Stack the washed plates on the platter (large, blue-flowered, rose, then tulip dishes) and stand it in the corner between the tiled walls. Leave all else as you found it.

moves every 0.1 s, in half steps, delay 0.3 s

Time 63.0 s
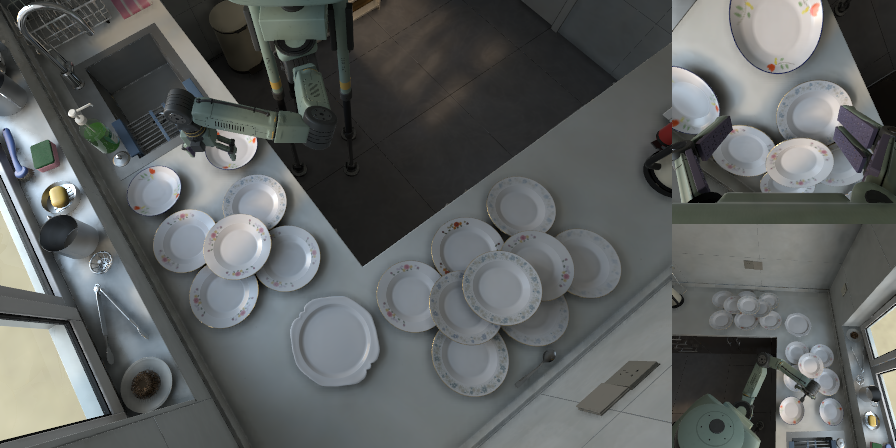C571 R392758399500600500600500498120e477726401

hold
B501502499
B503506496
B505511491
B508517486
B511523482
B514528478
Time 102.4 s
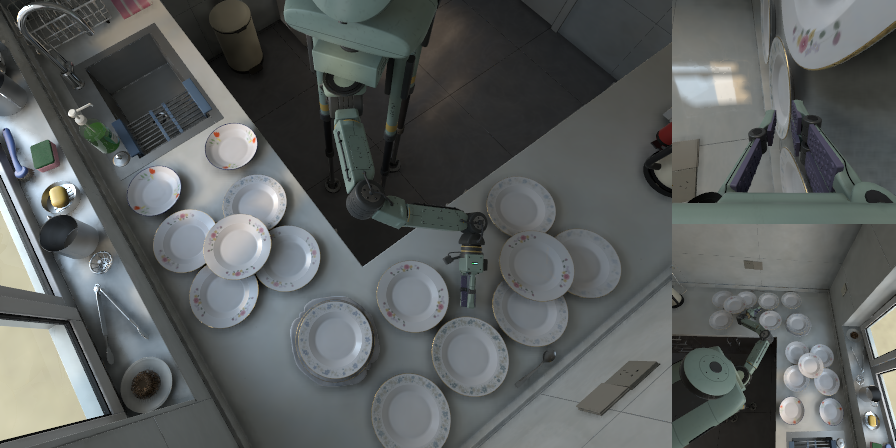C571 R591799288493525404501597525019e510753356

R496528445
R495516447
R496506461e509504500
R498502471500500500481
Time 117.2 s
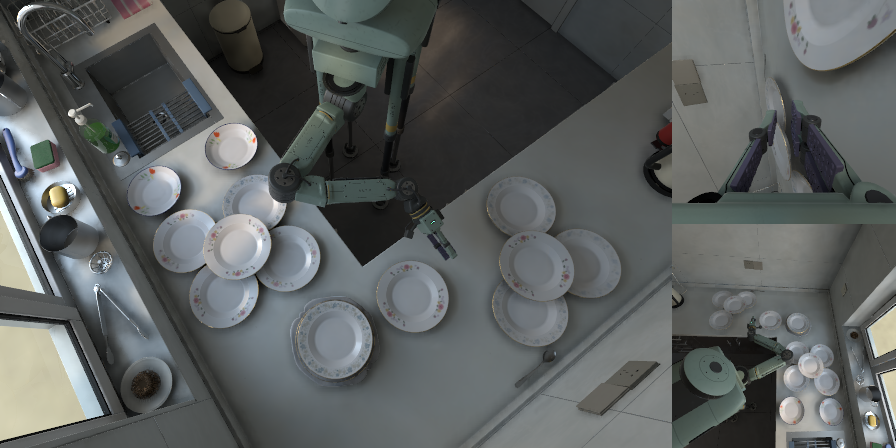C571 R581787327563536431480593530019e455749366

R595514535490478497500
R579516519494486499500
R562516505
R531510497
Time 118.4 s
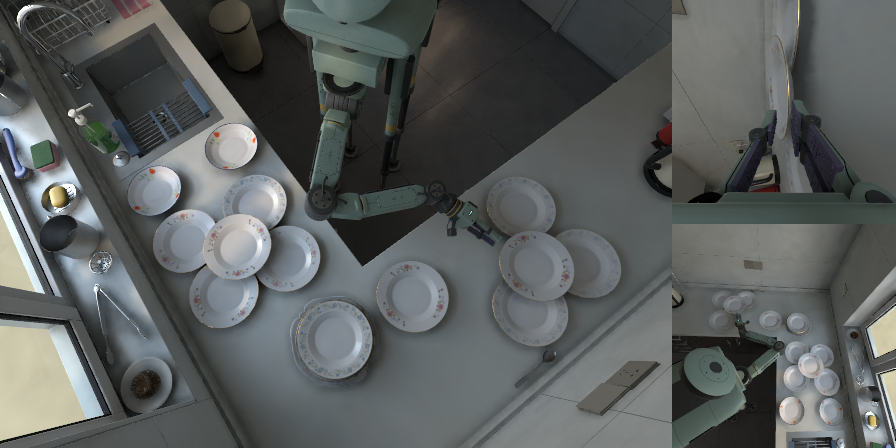C571 R615794337580526446478597514019e477761357

R523504483500500500481
R509500491
R504498497
hold
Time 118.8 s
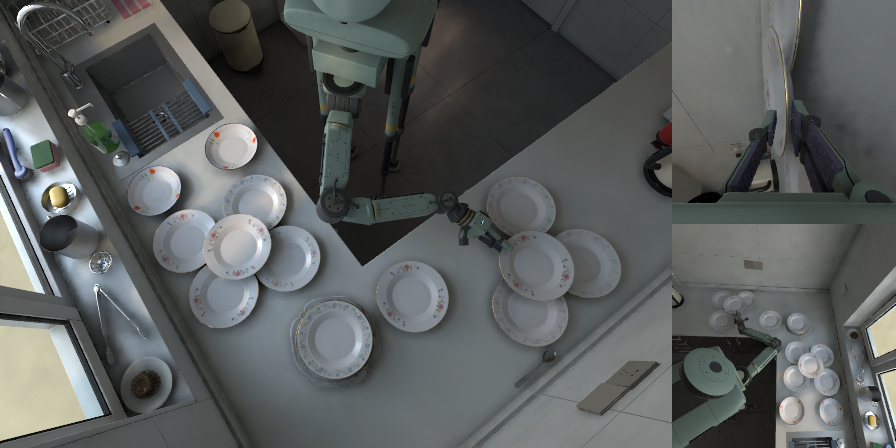C571 R624797331580525446479597514019e486764356

R499494497
R488478489500502500500
R472462473501504498500
R449458451501508498500
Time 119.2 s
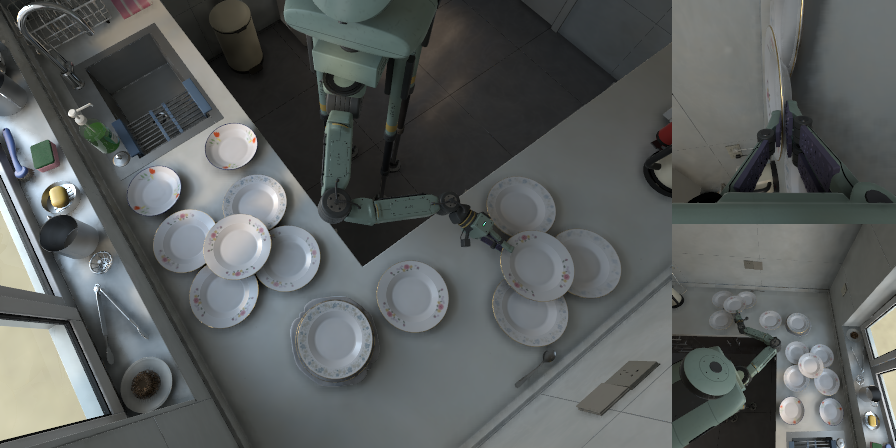C571 R625797331580526446478597514004e487764356

R430464433499514497500e442472509
R417474419499520497500e442476509
R419484420501524498500
R418490417503530499500
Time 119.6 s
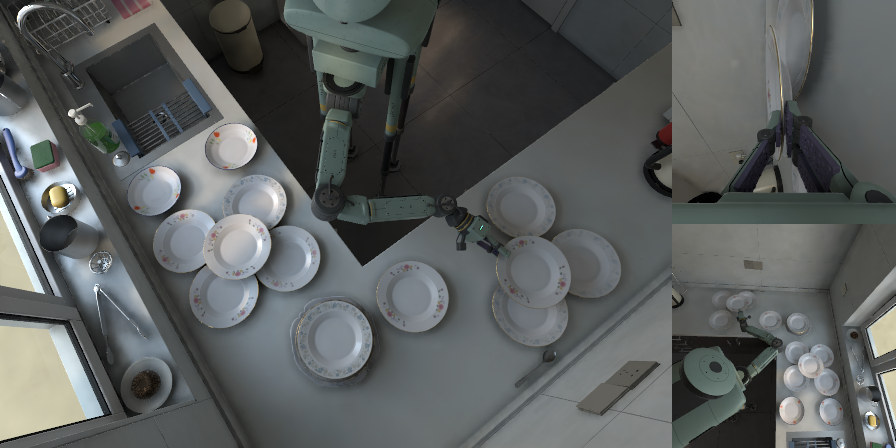C571 R615790321577528442478596517004e479755357

R416490416502534501500
R420490418502534501500
R420490414503538499500e491488504
R425492417503538499500
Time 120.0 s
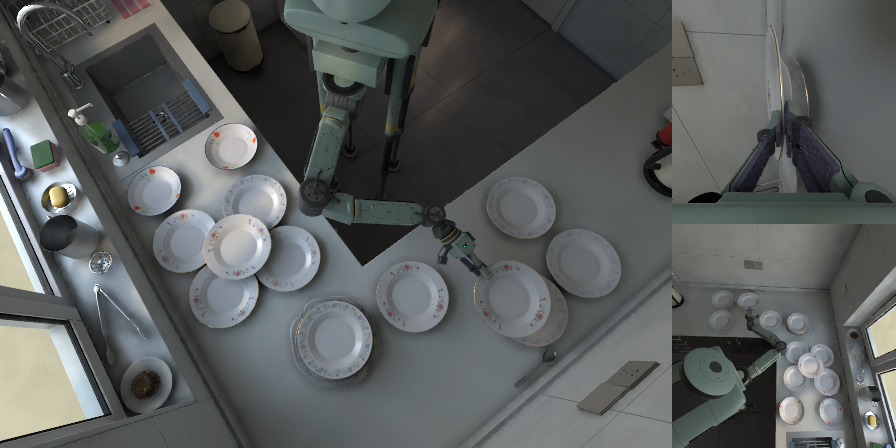C571 R598788304563530429481595524004e471751359

R426494420503538502500
R427494418503540502500
R429494419502538501500e516496495
R428494416502538501500e519496495
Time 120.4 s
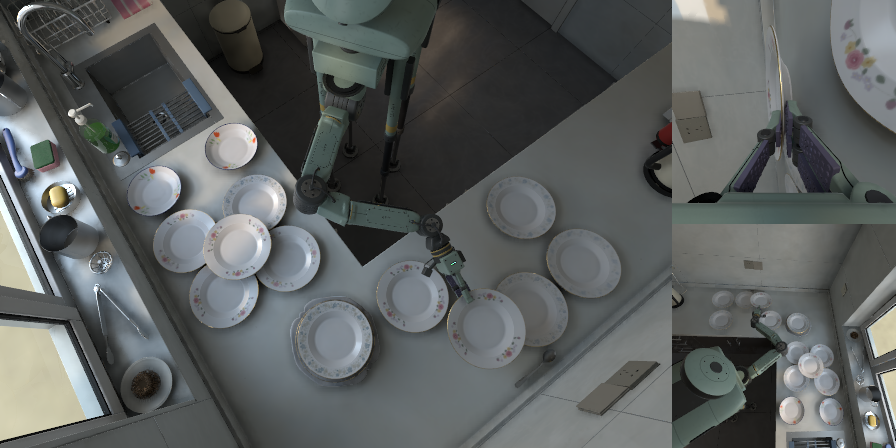C571 R581787286540535415487594533004e470748359

R425494412502536501500e522498494
R425496412502534501500e524504493
R424498410501534503500e529506493
R424498411499530502500e533510491
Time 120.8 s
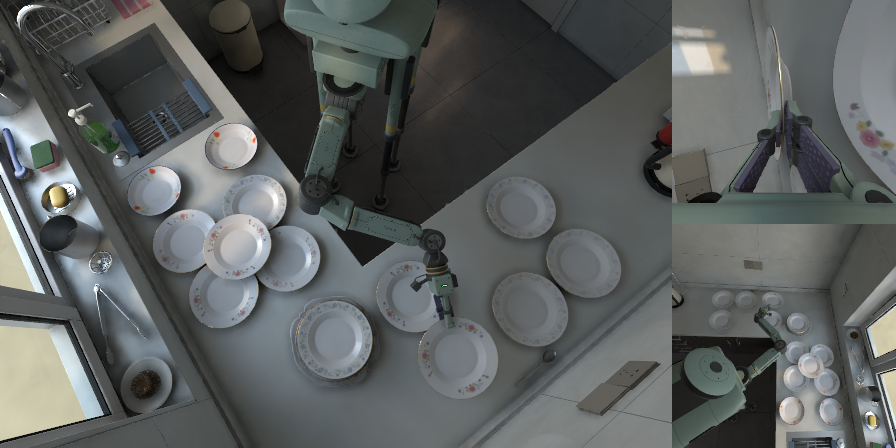C571 R568786270518539410495592539004e474747358

R424500414499524502500e524512495
R423504413499520502500e526514494
R425508417499516502500e526520494
R440516435497510501500e522524494
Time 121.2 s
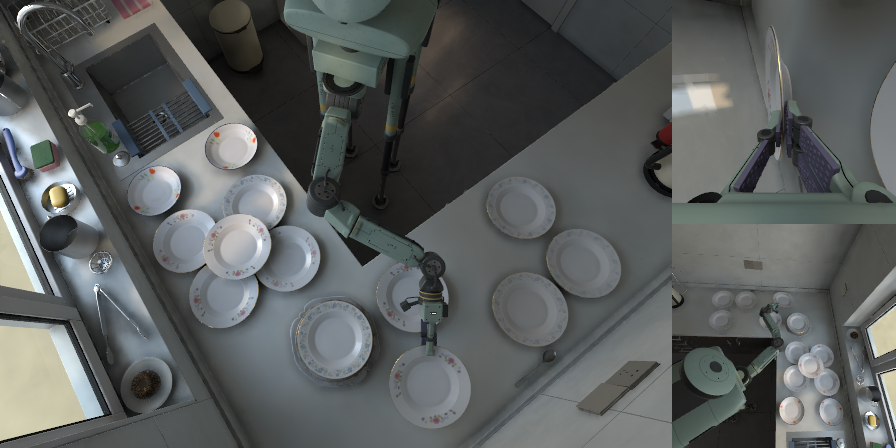C571 R553786251496542409503591542004e480748357

R455522454e512520495
R477516476
hold
R502496501497500501500
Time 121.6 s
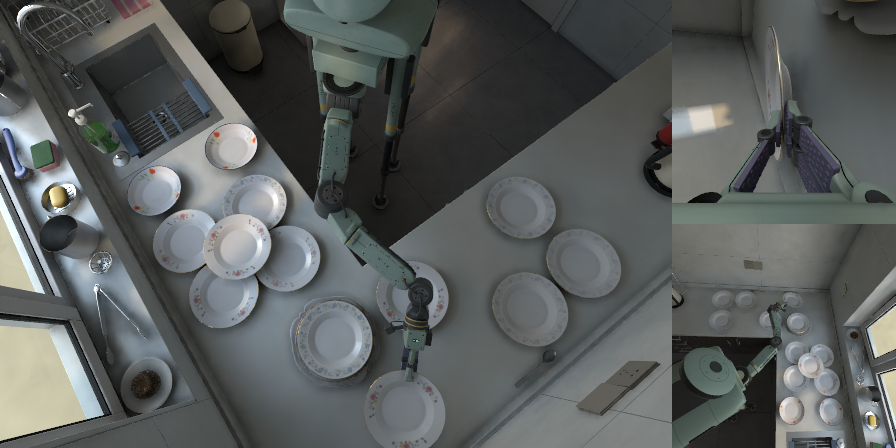C571 R538790235487544411507590543004e485752356

hold
R500498500495500502500
hold
hold
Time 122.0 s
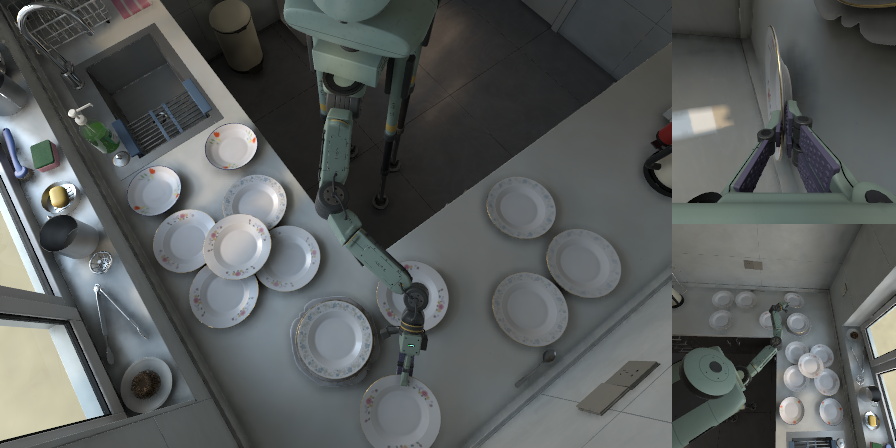C571 R536791233486544411507590543004e486753356

R502510501
R503520499
R503524499
R500516500
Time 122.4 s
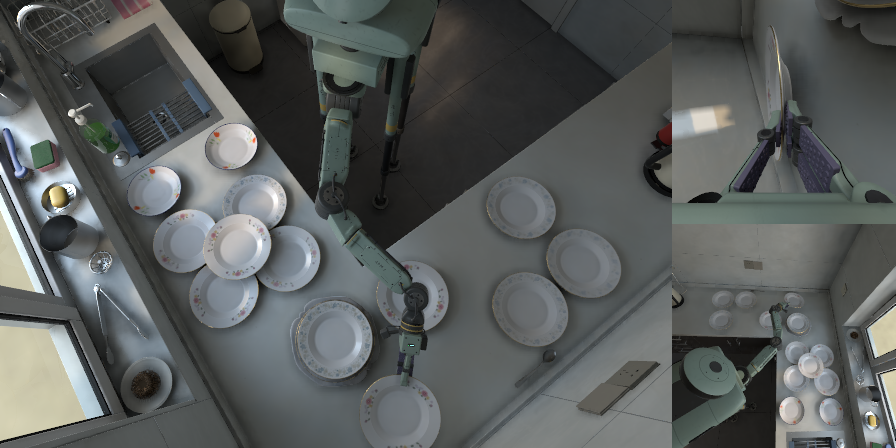C571 R536791233486542410507591542004e486753356

R499508502
R500506500500500500514
R500502500500500500513
hold
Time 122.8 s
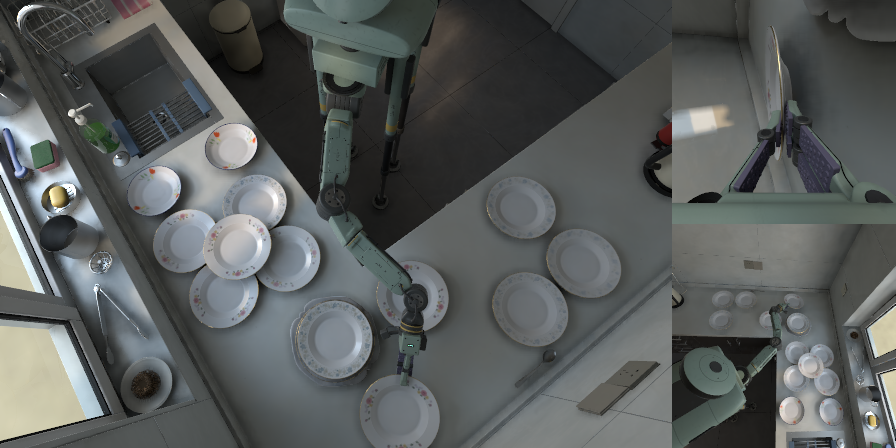C571 R536796233486542410507591542004e486756356

hold
R500504500
R502528505
R503550515
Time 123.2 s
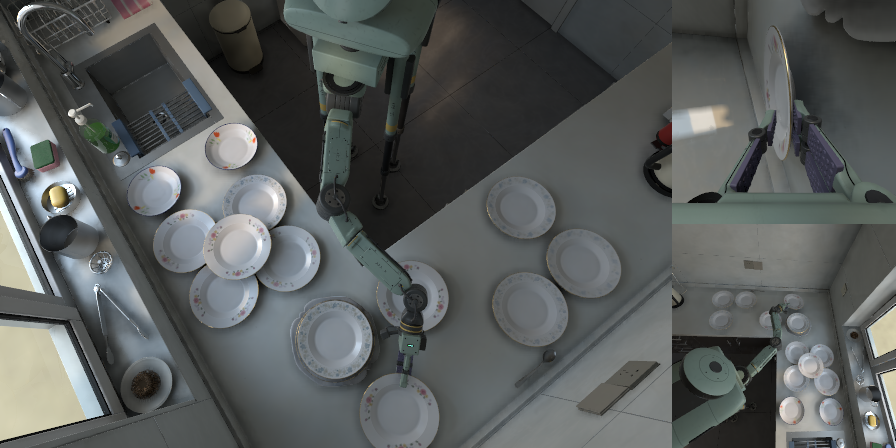C571 R536797233486543411507590542019e486756356

R505530540e477504501
R511492563
R513464576
R514458577
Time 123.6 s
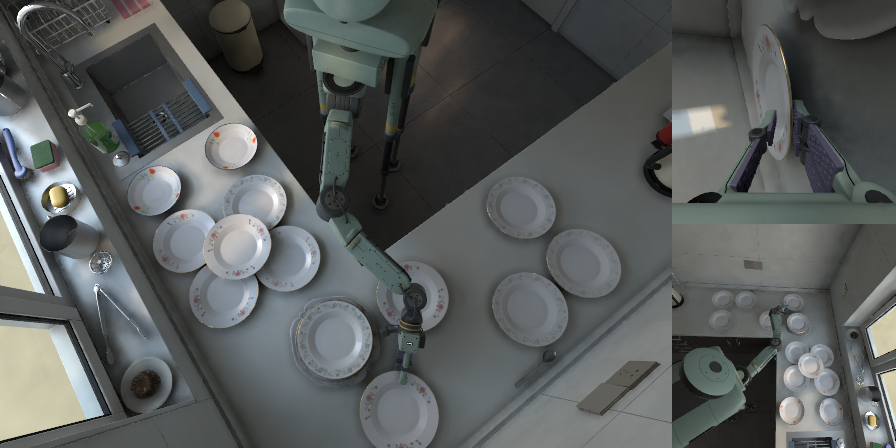C571 R537804235486543411506590542019e486759356

R521464585500496500500e457464511
R530470597500492500500
R537478601500484500500
R545484603498474499500e452484517
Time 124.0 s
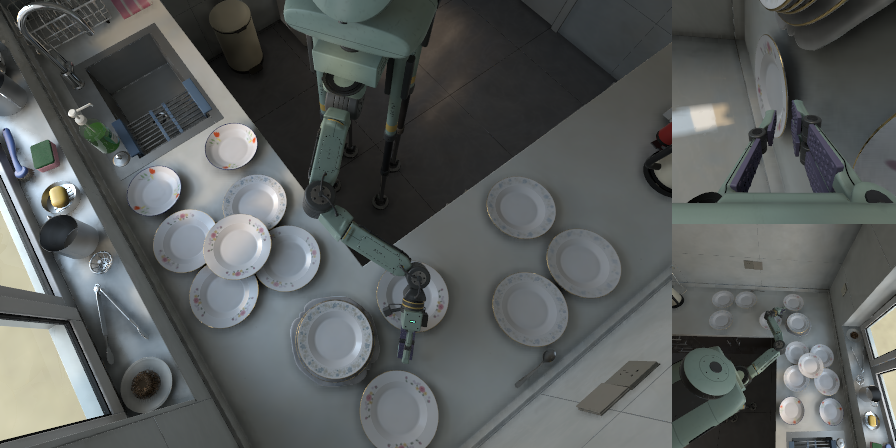C571 R540797251487542410506591542019e476755357

R546490602497468498500e447482521
R547492600497464496500e449488522
R545496592499462497500e451496523
R543496586497460496500e452496524
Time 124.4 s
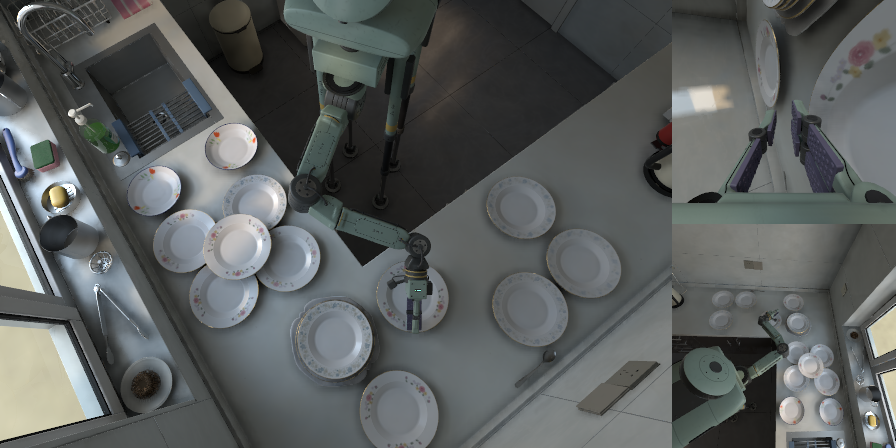C571 R548792273501541409501591541019e466750361

R542498585497460498500e454494525
R538498579497460498500e457498524
R540498575497460498500e460502523
R540498573497460496500e462504522
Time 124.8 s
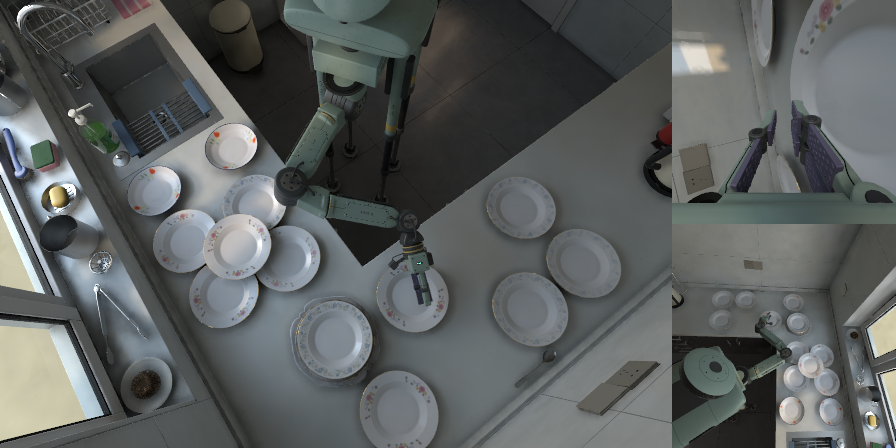C571 R557791292526538411492592538019e456748365

R539502574497460496500e467504523
R538500572497460496500
R540502573497460496500
R539498570495460497500
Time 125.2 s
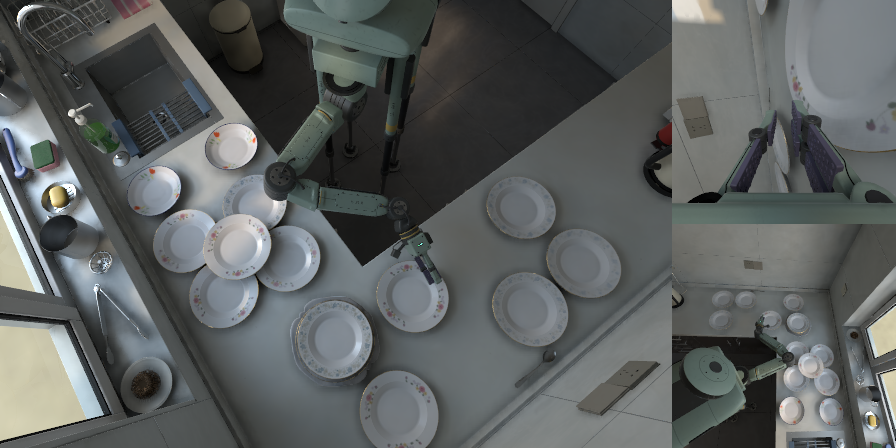C571 R565791308551536421484593532019e448748370

R539502574495460497500
R539502574497460496500
R540504575497460496500
R544504577497460498500
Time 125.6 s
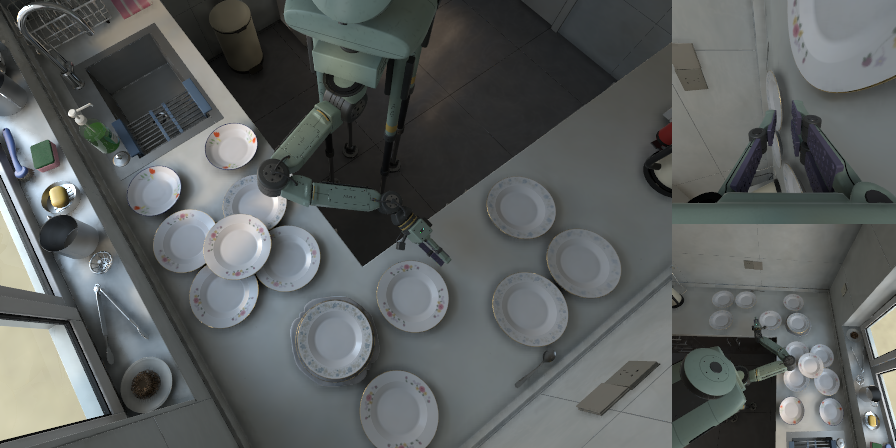C571 R574791326574532441477595522019e441751374

R548504582497460498500
R551506588497460496500
R552510591497462496500
R559512595497464496500
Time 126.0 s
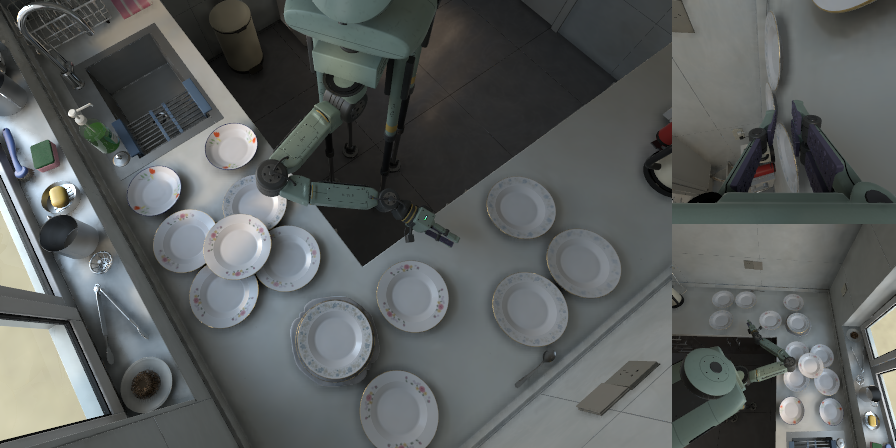C571 R583792342588529463474596513019e441752374

R564516591497470498500
R564520586497474498500
R557524566498484499500
R547524540500492500500
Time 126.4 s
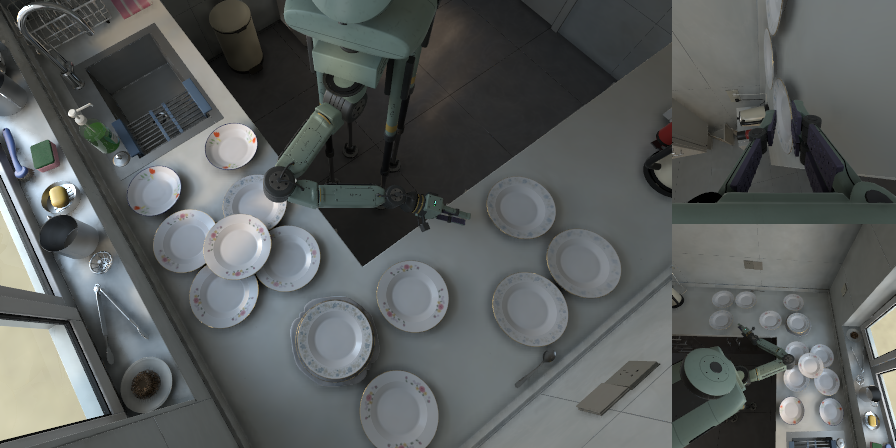C571 R593794359595527484474596506019e445756371

R525516516
R509506505
hold
hold
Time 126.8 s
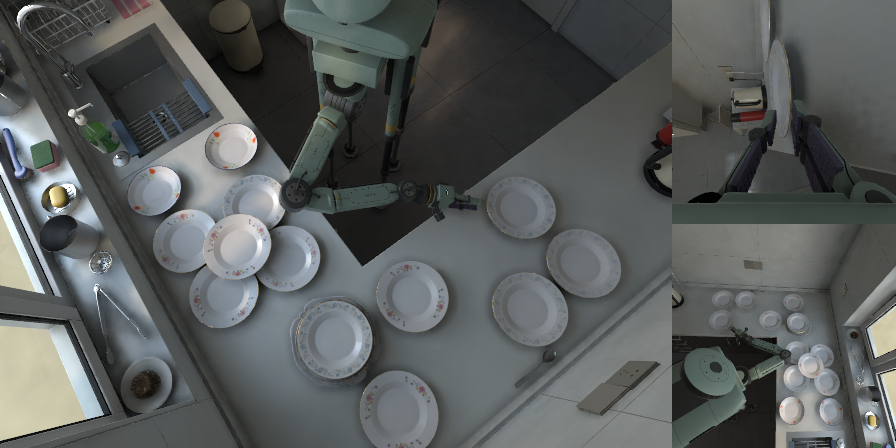C571 R604799371596526493474597502019e457762365

R524514498
R549528495498500499500
R558526494e559530480
R553516495e555516483
R540506497e544508488
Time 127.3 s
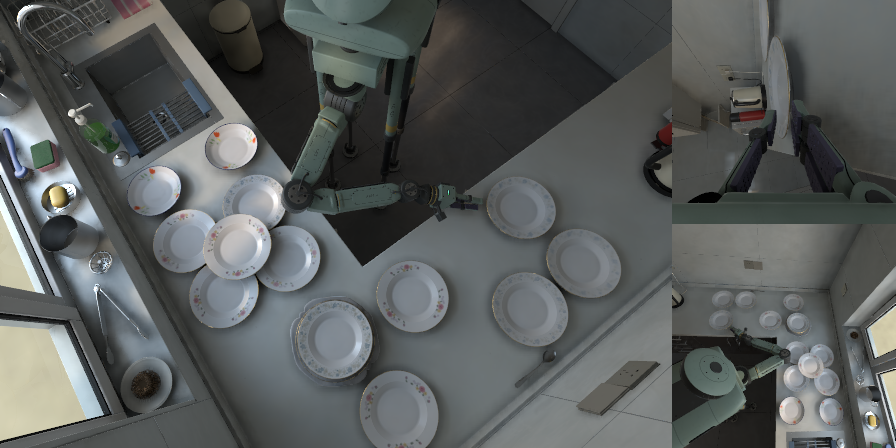C571 R608801371596526494474597502019e463767362

R529504498500500500481e530504492
Re514500496
R503498499
R500498500
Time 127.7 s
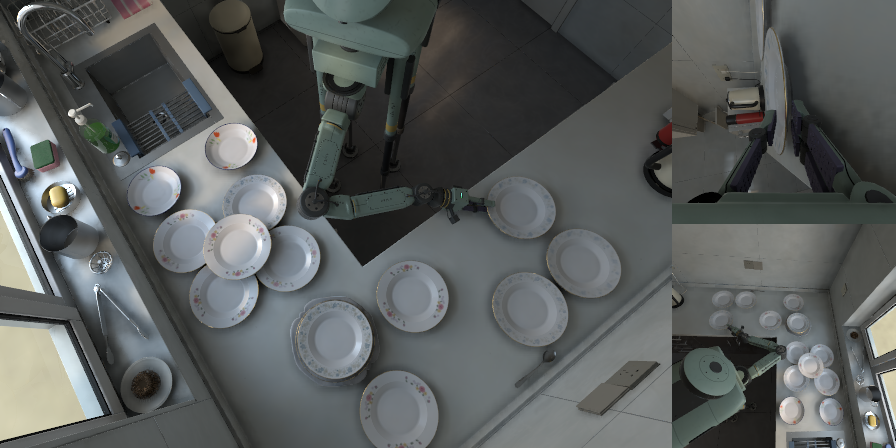C571 R617804371596525493475597501019e471769360

R498494499
R492476493500502500500
R481454485
R459438468501506498500
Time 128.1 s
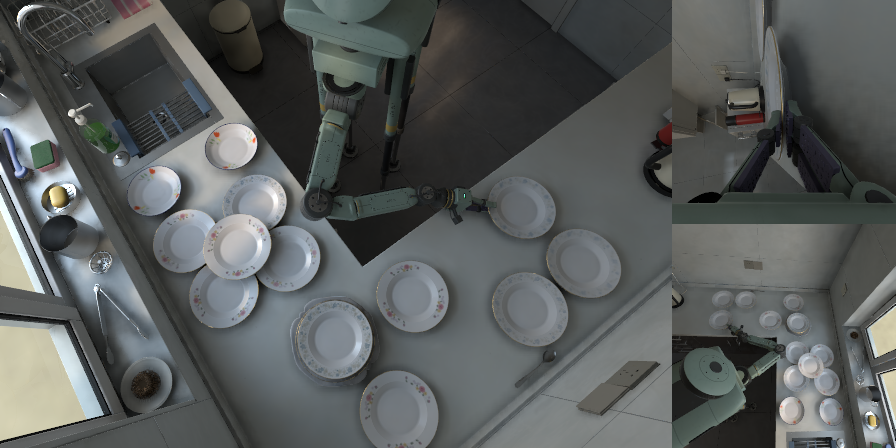C571 R619804370596526493474597501004e473769359

R439436454500512496500
R426444440500518496500
R422452435499522497500
R417460431501526498500
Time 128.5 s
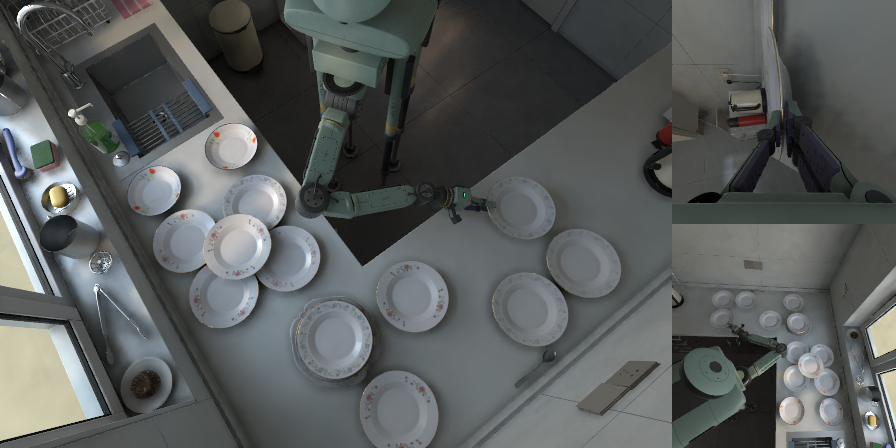C571 R614796367596527492473596502004e469759360

R416466430501530498500
R414472429500532496500
R414474429500536496500e437492543
R417476431501538498500e449488538
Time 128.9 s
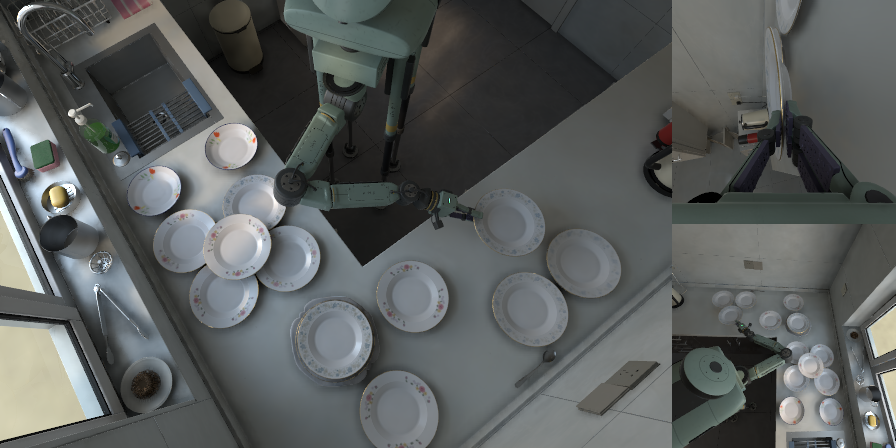C571 R598786354593528477473596507004e453748366

R424478439500536500500e461490533
R425484442499538497500e466498529
R424486444499538497500e472500526
R428486448501538498500e478500520
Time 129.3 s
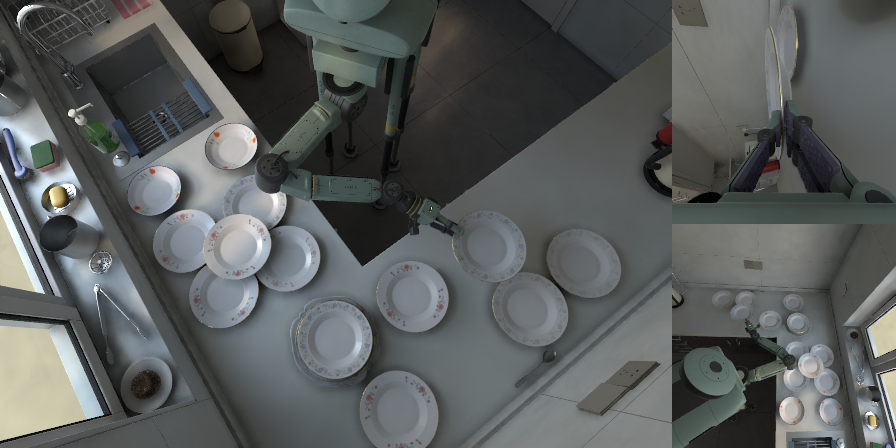C571 R580781339584529454475596515004e441742375

R429486451500538500500e484498516
R430488454498536499500e488500514
R428490453498536499500e489500512
R427490455498538499500e492502507
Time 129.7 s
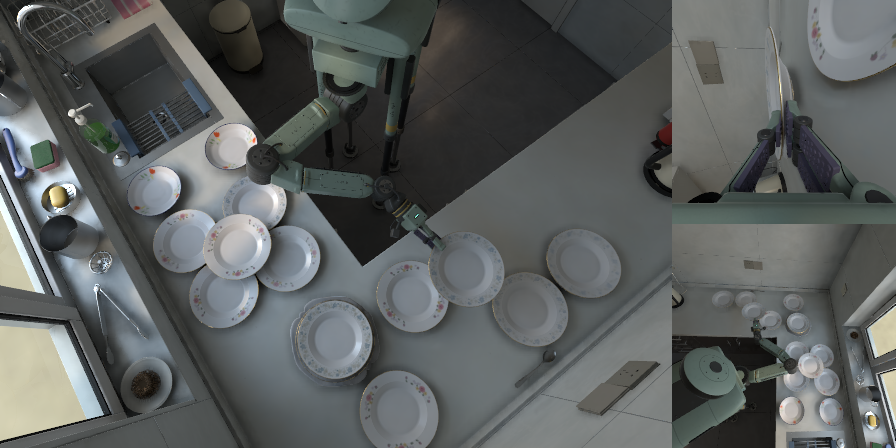C571 R565779327568531433480595523004e436739380

R426492456498538499500e494500506
R423494457498536499500e493498508
R420496458500536500500e493496508
R413494456500538500500e493496508
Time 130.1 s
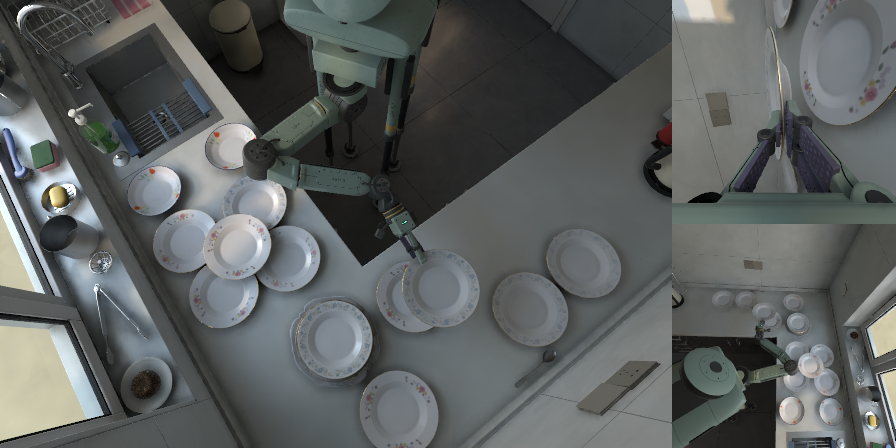C571 R550777317546532417486595529004e434737382

R411496455498538499500e494502506
R405500453497536501500e491506509
R400504453499534502500e486506513
R395506450499530502500e483506518
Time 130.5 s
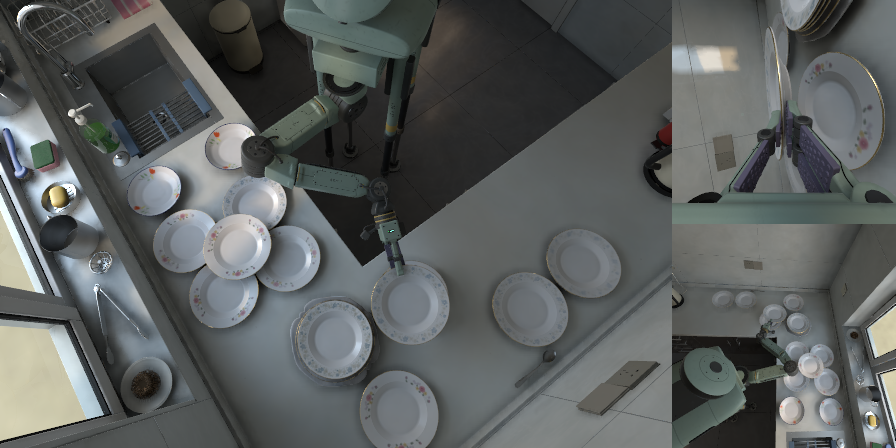C571 R530776307518534408495594534004e433735384

R399508451497526501500e483508518
R400514449497522501500e480514519
R407520450497518501500e481516517
R427528459497510501500e482520515
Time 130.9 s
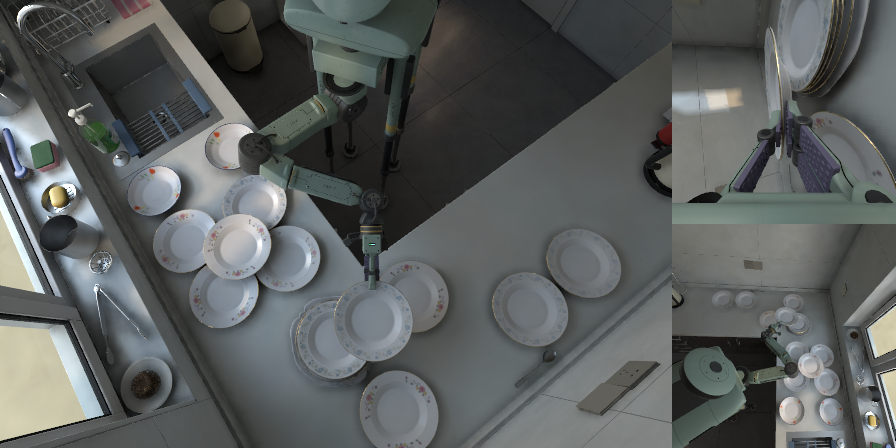C571 R509778296496535406502594535004e430736388

R449530472e487522511
R476520486497502501500
R493506496
hold
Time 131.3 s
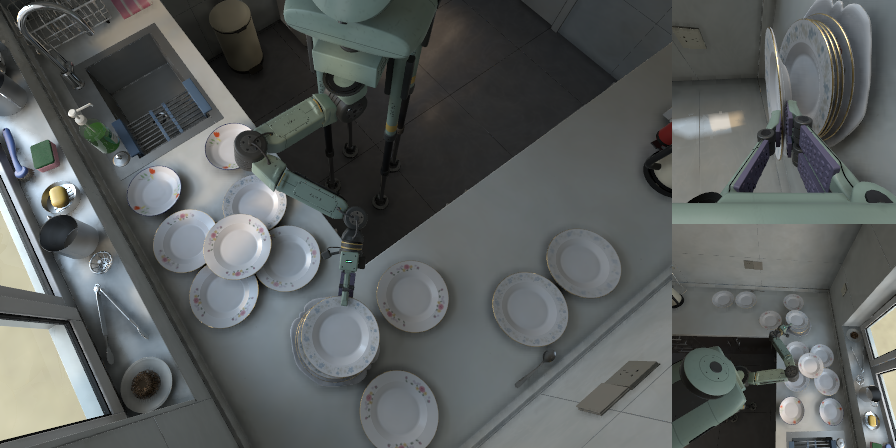C571 R493782287486535407506594535004e427738390

hold
R502498501495500502500
hold
R501504503
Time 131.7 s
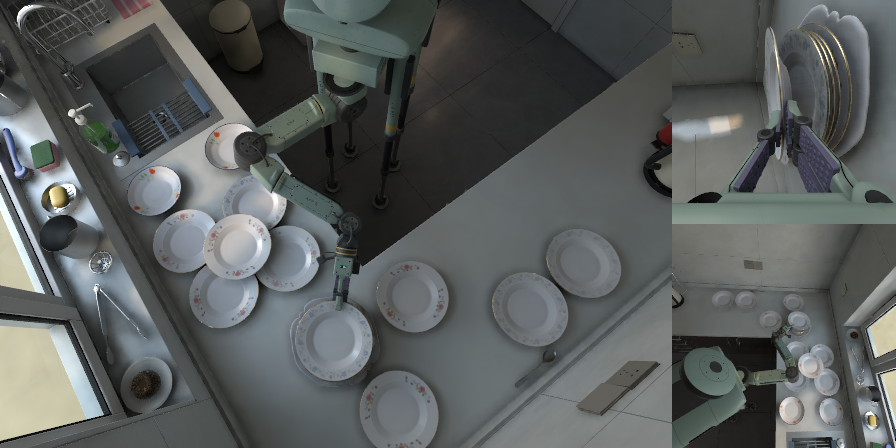C571 R490785285485535408506594535004e426740391

R500512504
R500518504
R501518503
R499512502
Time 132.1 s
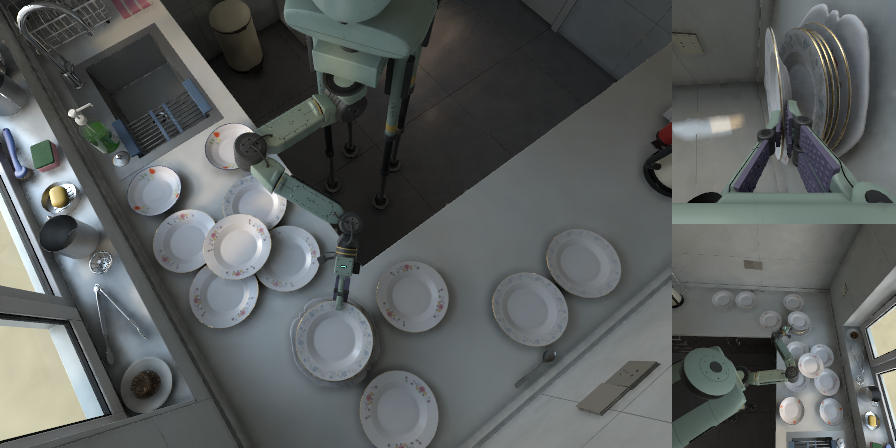C571 R490786286485534407505594534004e426742390

R499506502
R500502500500500500514
R500500500500500500511
R500500500
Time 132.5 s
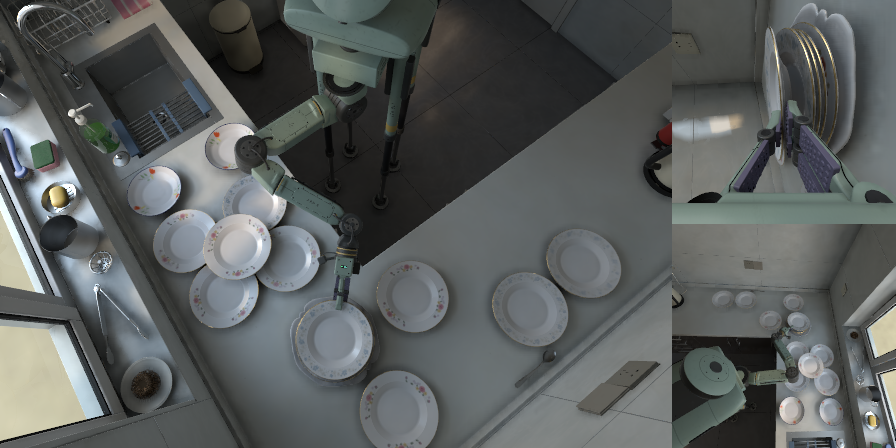C571 R490789286485534407505594534004e426744390

hold
hold
hold
R499498497508500498506
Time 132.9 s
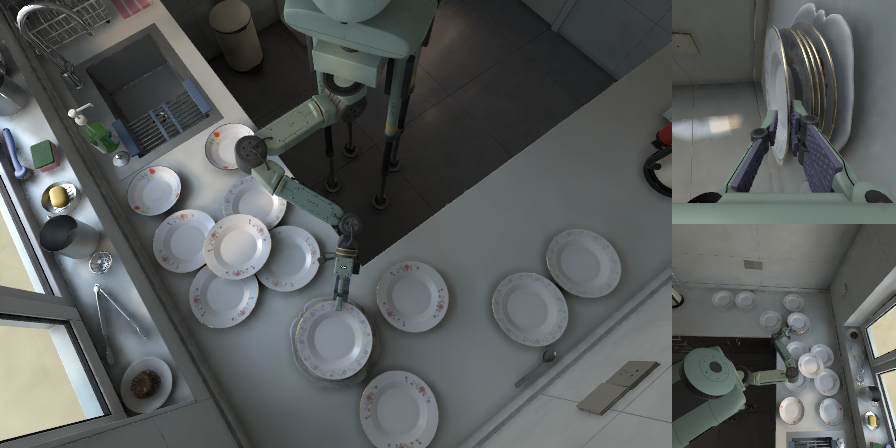C571 R490790286485535407505594534018e426744390

R498494495523500497500
R498492495534500496500e514438499
R500494496538500494500
R499498497539500492500
